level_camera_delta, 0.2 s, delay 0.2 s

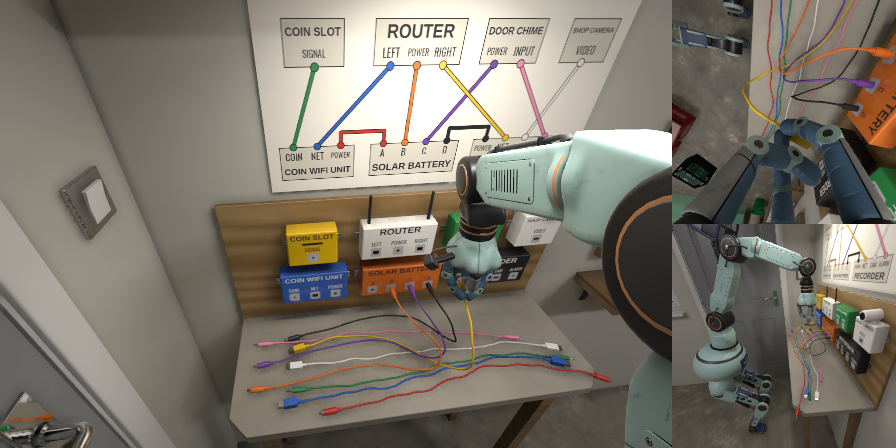R 258 457 422, 9 99 -5, 19 3 98, 11, tips 0 27 100, 6 0 143, -6 0 143. Base. Head -8 34. Camera 1428, 0 56 83, 100 0 0

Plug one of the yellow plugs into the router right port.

R447469529496472492508t500500500i481499488m519499488 B500500500 E500501
